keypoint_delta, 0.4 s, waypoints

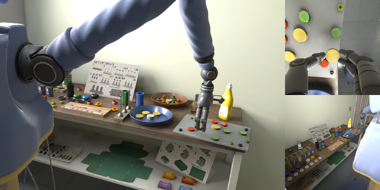R 320 508 1089, 0 100 0, -42 0 -91, 38, tips 0 -32 177, 15 29 178, -15 29 178. Base. Camera 577, 1 32 95, 100 -5 0

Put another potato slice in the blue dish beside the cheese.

R448470554492500487504499514t500503499i500498500m500497499 B500500500
